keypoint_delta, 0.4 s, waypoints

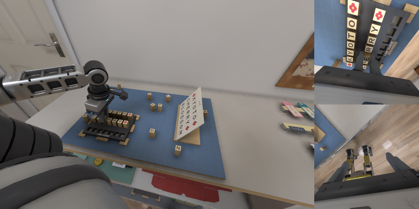R 286 168 11, 0 100 0, 80 0 -60, 110. L -223 374 358, -17 99 3, -21 0 -98, 17. Base. Head 37 40. Camera 432, 0 65 76, 100 0 0

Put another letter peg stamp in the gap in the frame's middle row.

L500513500503500516496500483 B500500500
